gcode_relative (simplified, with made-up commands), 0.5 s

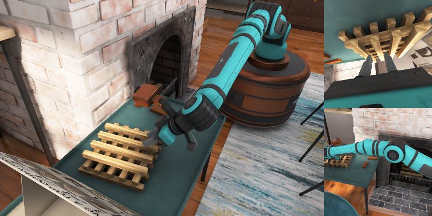R 998 -668 538, -15 -69 -71, 98 -21 0, 34. Base. Camera 1555 -582 1100, -80 -6 -60, -11 99 3

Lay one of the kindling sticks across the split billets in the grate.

G91 G1 X0.3 Y0.6 Z-18.3
M100 (base) -0.2 -0.2 0.0
